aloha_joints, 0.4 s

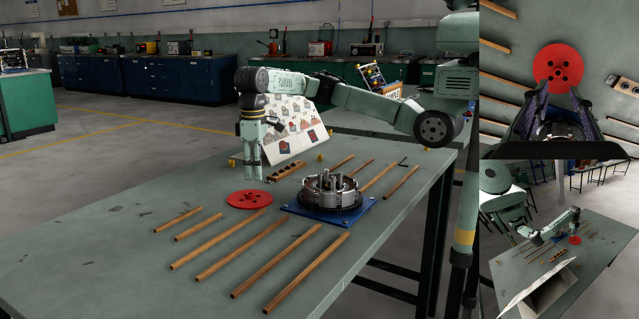R joints 1 103 -79 92 104 -100 72, 587 382 89, -1 0 -100, 37 -93 0, 38. Torso joints 607. Base. Camera -47 1216 468, 60 -73 -31, -78 -63 -4
[0.017, 1.796, -1.381, 1.603, 1.818, -1.752, 1.254, 0.32, 0.607, 0.000, 0.000, 0.000]

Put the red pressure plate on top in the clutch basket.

[-0.003, 1.794, -1.400, 1.546, 1.796, -1.743, 1.246, 0.32, 0.607, 0.000, 0.000, 0.000]
